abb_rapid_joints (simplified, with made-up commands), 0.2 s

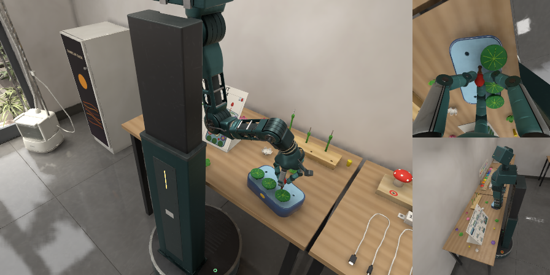R joints 100 7 110 27 -86 141, 67 -376 113, 1 1 -100, -57 82 0, 15, tips 0 -18 151, 11 6 151, -14 8 151. Torso joints 759. Base. Camera -672 -555 845, 64 47 -61, 60 -80 1
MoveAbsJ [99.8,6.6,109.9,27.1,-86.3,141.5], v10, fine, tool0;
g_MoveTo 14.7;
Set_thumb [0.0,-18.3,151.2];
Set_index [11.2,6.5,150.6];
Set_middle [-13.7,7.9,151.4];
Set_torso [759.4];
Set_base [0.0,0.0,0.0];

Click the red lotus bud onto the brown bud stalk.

MoveAbsJ [99.9,6.0,109.2,27.5,-84.8,140.7], v30, fine, tool0;
g_MoveTo 0.3;
Set_thumb [0.0,1.6,140.3];
Set_index [-8.9,-5.6,136.6];
Set_middle [11.2,-7.0,134.5];
